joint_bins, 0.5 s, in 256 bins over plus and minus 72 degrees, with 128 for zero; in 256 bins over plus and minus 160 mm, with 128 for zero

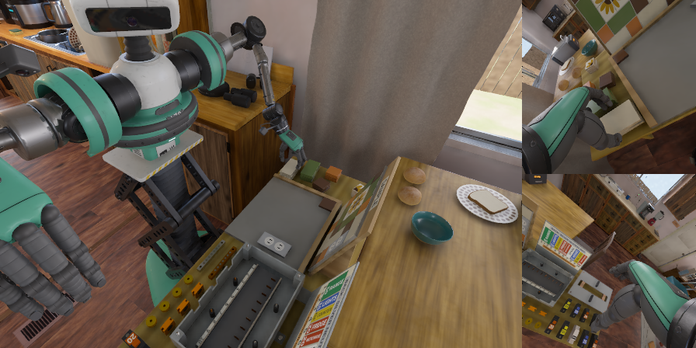R joints -5 94 48 103 93 -91 16, 408 -435 1291, 0 -1 -100, 100 0 0, 96, tips 15 -12 123, 21 106 124, 4 106 125, -13 107 122, -28 104 102. L joints 20 101 -62 131 14 -32 84, 330 355 861, 0 1 -100, -100 -1 0, 57, tips 15 -11 124, 24 -83 125, 7 -83 126, -10 -40 66, -21 -39 60. Torso joints 322. Base. Camera 680 -458 1556, -39 64 -66, 85 53 2

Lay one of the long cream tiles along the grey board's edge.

128 128 128 128 128 128 128 255 128 128 128 128 128 128 128 128 128 128 128 128 128 128 128 127 122 126 124 122 128 130 124 128 124 128 128 132 128 128 132 128 128 128 128 128 128 128 128 128 128 128
